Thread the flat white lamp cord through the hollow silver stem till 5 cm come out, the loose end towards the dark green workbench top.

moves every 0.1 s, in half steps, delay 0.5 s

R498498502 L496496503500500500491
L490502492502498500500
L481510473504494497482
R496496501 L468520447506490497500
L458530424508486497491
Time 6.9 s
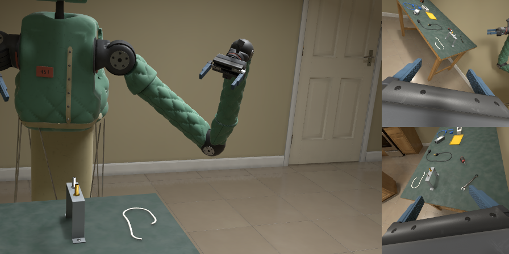C515 R369582582555558440425502434110e262642653 L527575682457543421410483540110e534659788

L451536411509484496500
R496498503 L449536410509482496491
L449534412509482496500
L449534412509482494490
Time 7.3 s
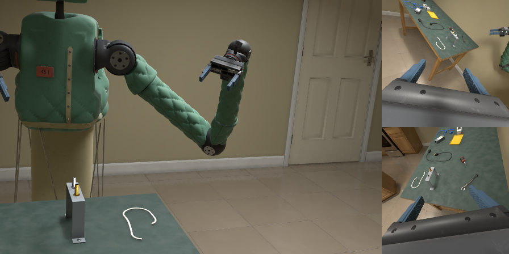C515 R369582582555558440425502434110e262642653 L524578676460546420408483536092e535657787

L450536414509484494500e536450451
L449536412509482496491e533450437
L449536410511482496500e529452424
L450532414509484496500e517462414
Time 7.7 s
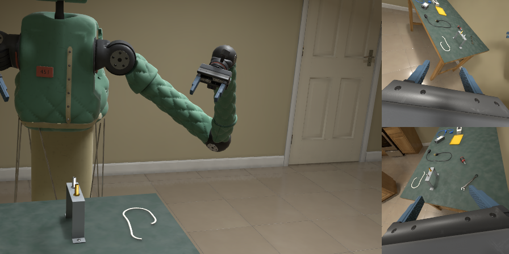C515 R369582582555559440425502434110e262642653 L512587654473554420404483521065e541650784

L450534416509484494491e502480398
L450534416509482494500e485502387
L450534414509482496491e467516376
R498496502 L449534410509482496500e454524372
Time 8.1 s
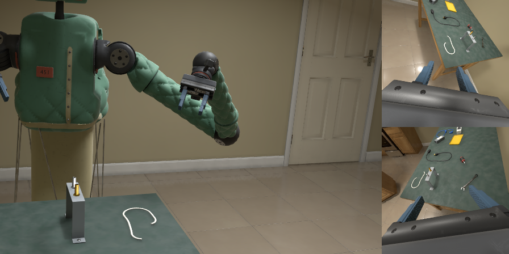C515 R369582582555559440425502434110e262642653 L502596635484561422401485508055e548640772

L447534410509484496491e444528372
L447534412509484496500
L448534414509484496500
L448534414509482494500
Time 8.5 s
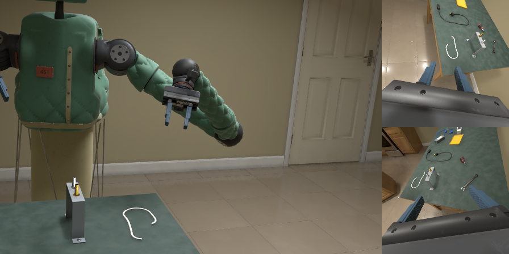C515 R369582582555559440425502434110e262641653 L494603619495566425401488496037e546638750

L450536414511482494500
L452540413511482496500
L456548414509482496500e452484415
L463560419509484496500e475464429
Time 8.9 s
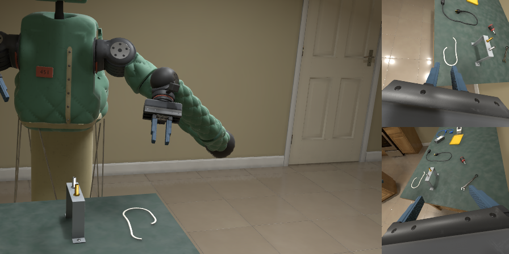C515 R369582581555559440425502434110e262641653 L483611599505571430402491484028e535643726

L475570429508486497500e479466443
L484580434506490497500e468496457
L492578447504494497500
L499576460
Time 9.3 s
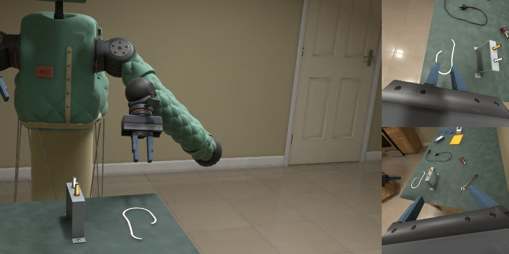C515 R369582581555559440425502434110e262641653 L472622578518577438405497469028e523643706

L503560473
L503546483
L503526491
hold
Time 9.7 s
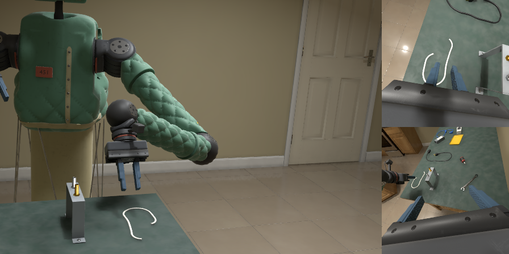C515 R369582581555558440425502434110e262641653 L469639565523579443407501463028e518640698

L500498500
hold
hold
hold
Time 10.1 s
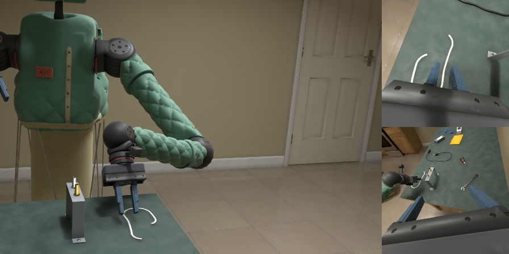C515 R369582582555558440425502434110e262641653 L470648561523579443407500463028e516643698

hold
L499492504
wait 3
L498498502
L498502502
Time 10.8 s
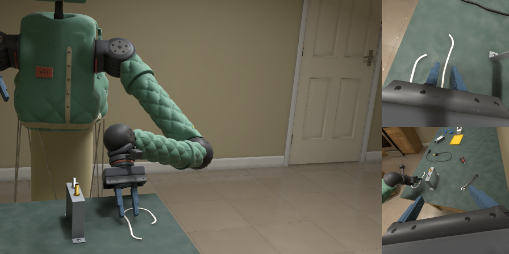C515 R369582582555558440425502434110e262641653 L470648561523579443407500463028e516643698

L498504502
L496506503
L496506503
L498506502
L498506502
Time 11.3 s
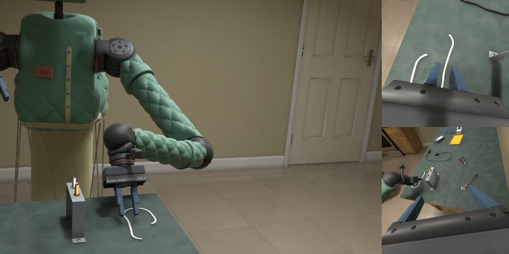C515 R369582582555558440425502434110e262641653 L470648561523579443407500463028e516643698

L498506502
L498506502
L498506502
L498508502
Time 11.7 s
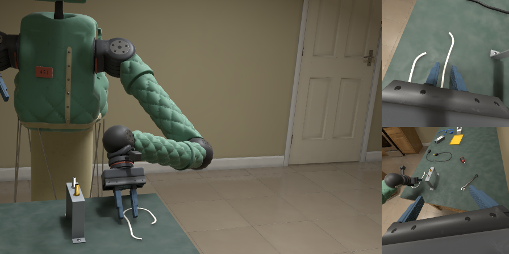C515 R369582582555558440425502434110e262641653 L470650562523579443407500463028e516644698

L498496502
hold
hold
hold
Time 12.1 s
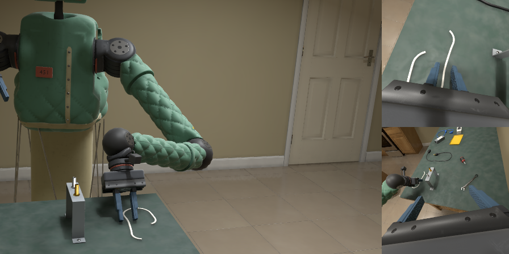C515 R369582582555558440425502434110e262641653 L469651562523579443407500463028e516644699

hold
hold
L500496502500500500472
hold
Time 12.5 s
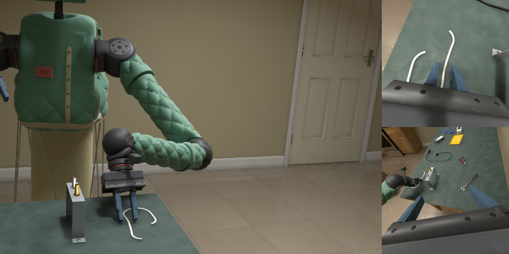C515 R369582581555558440425502434110e262641653 L469651562523579443407500463028e516644699

hold
hold
hold
hold
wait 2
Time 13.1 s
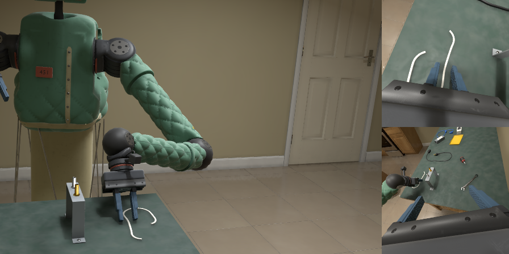C515 R369582582555558440425502434110e262641653 L470651562523579443407500463011e516644699

L492476503499498504500
L485452505497496509500
L476428504495494519500
L472418503495490529500
L472414501494488536500
L472422501492488536500
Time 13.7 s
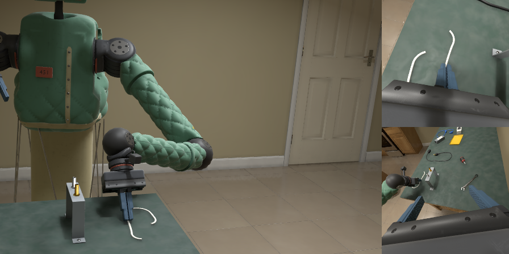C515 R369582582555558440425502434110e262641653 L469651562523579443407500463002e516644699

L474428501492488536500
L476432500492488536500
L476434502492488534500
L476436502492490534500
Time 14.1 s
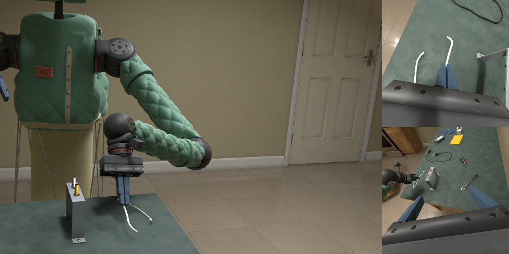C515 R369582582555558440425502434110e262641653 L465636562513580442411484458002e513643695

L474438503494490536500
L474438503494488536500e458520481
L472440505492488536500
L472444505492488536500
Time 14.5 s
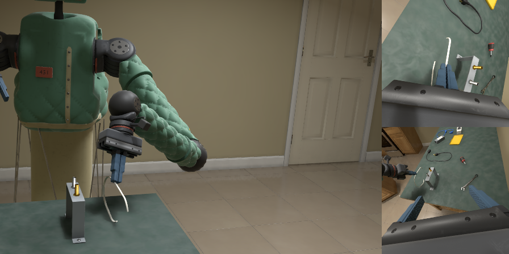C515 R369582582555558440425502434110e262641653 L459622562497578438423459452001e508645692

L471446507492488536500
L469448510492488536500
L467452510492488536500
L466458512492488536500
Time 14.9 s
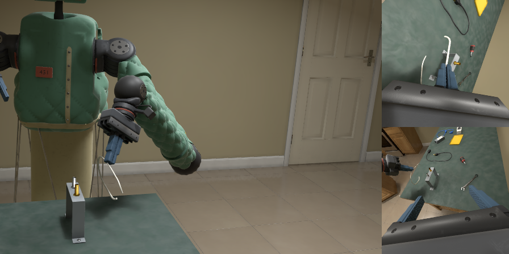C515 R369582582555558440425502434110e262641653 L453608562481571433443436448001e502648689

L464464515492488536500
L462472515492488536500
L459476518492488536500
L457482520492488536500
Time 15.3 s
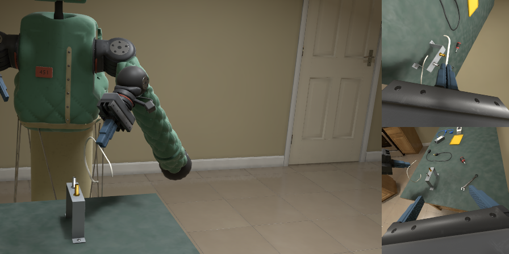C515 R369582582555558440425502434110e262641653 L448599564471563428464423448001e493653687

L453488521492488536500e421552512
L453498523494490534500
L457514522495492529500
L467526518494492523500
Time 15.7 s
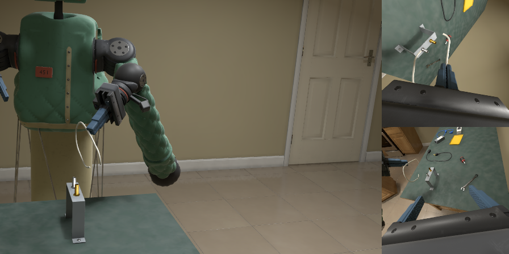C515 R369582582555558440425502434110e262641653 L440592566463550422490414450001e483661688

L478534512
L489532506499498504500
L496518503
hold
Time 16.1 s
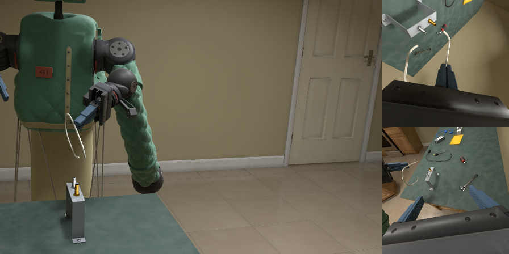C515 R369582582555558440425502434110e262641653 L430592571458534416518413455001e467672692

L503498504
hold
hold
hold
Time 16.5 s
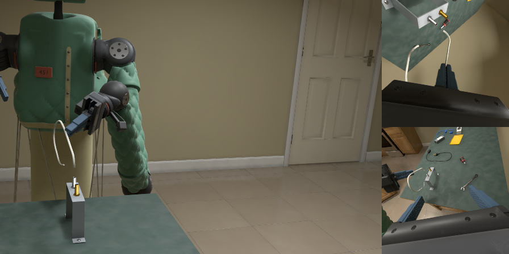C515 R369582582555558440425502434110e262641653 L426598572458531415525413457001e462678698

hold
L504498501
hold
L503496504
